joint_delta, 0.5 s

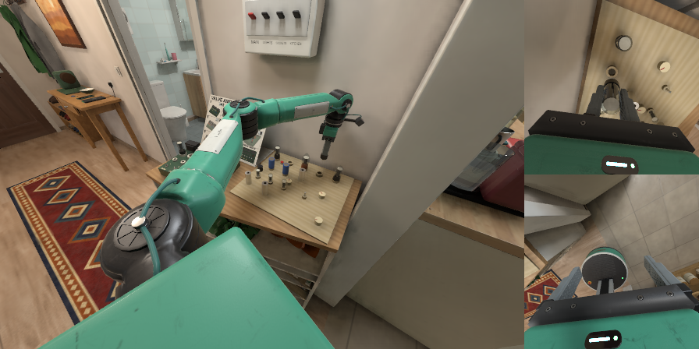R joints 84 38 -61 105 -88 115 -114, 551 -187 250, 0 0 -100, 0 -100 0, 110. L joints 95 44 -93 63 -87 91 134, 733 412 150, 0 0 -100, -90 -43 0, 28. Torso joints 604. Base. Head 52 40. Camera 109 68 565, 47 60 -64, 79 -62 0

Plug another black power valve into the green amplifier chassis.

R500500500501500500501500 L523578506574500525501473 B500500500
